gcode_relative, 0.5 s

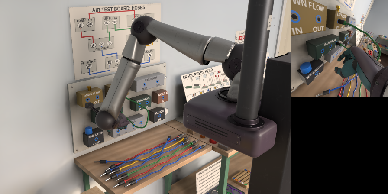R 587 121 1012, 54 -14 -83, 23 -93 30, 12, tips 14 28 124, 16 65 126, 7 43 74, -9 41 66, -22 39 59. Base. Camera -405 790 1604, 71 -61 -35, -66 -75 0

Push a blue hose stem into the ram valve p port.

G91 G1 X1.3 Y21.5 Z-50.1 A9.1 B-1.5 C18.1 S9.7
M100 (thumb) 1.0 1.5 1.0
